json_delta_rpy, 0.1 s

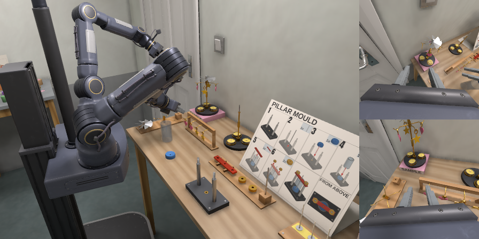R 462 108 132, 68 39 -62, 50 -87 0, 34. L 508 396 308, 68 -32 -66, -43 -90 0, 50. Camera 123 -1080 699, 24 86 -45, 95 -30 -6

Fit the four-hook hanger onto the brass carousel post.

{"right": {"position": {"x": -11.4, "y": 19.7, "z": -3.9}, "rotation": {"roll": 0.0, "pitch": 0.1, "yaw": 0.4}}}
